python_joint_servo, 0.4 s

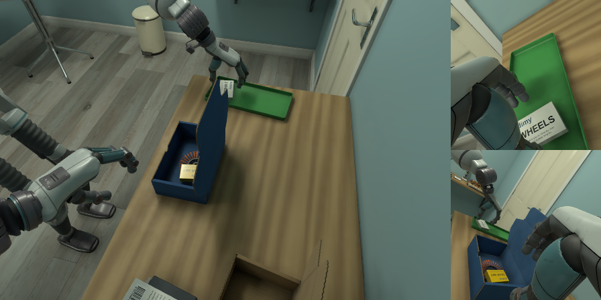R joints 60 74 -52 118 121 -29 -53, 610 -208 1017, 23 45 -86, 40 76 51, 59, tips 21 18 153, 30 98 154, 6 98 155. L joints 80 65 -79 104 39 -55 63, 728 386 854, 0 1 -100, -99 -16 -1, 74, tips 21 -10 153, 30 -105 155, 6 -106 154. Torso joints 495. Base. Camera 915 -472 1529, -14 61 -78, 97 22 0
right.servo_j([1.056, 1.287, -0.910, 2.056, 2.117, -0.498, -0.923])
right.gripper.move(0.059)
right.move_thumb(0.021, 0.018, 0.153)
right.move_index(0.030, 0.098, 0.154)
right.move_middle(0.006, 0.098, 0.155)
left.servo_j([1.394, 1.136, -1.373, 1.810, 0.688, -0.960, 1.092])
left.gripper.move(0.074)
left.move_thumb(0.021, -0.010, 0.153)
left.move_index(0.030, -0.105, 0.155)
left.move_middle(0.006, -0.106, 0.154)
torso.move(0.495)
base.move(0.000, 0.000, 0.000)

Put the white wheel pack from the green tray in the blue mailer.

right.move_middle(0.006, 0.098, 0.154)
left.servo_j([1.356, 1.117, -1.375, 1.779, 0.649, -0.927, 1.111])
left.move_index(0.030, -0.104, 0.155)
